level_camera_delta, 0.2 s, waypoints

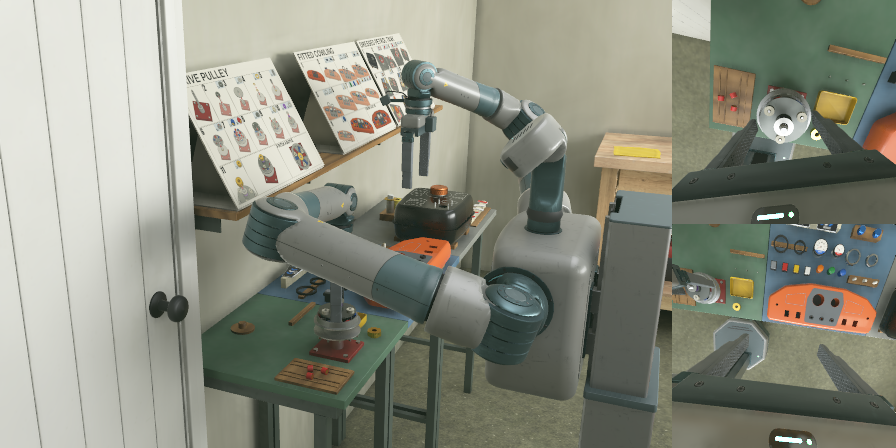R 206 478 1846, 0 100 0, 40 0 92, 128. L 6 719 1579, 0 100 0, 6 0 100, 101. Camera 1632, 0 31 95, 100 0 0

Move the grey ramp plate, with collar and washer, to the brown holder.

R500500500500500500500 L500500499500500500460
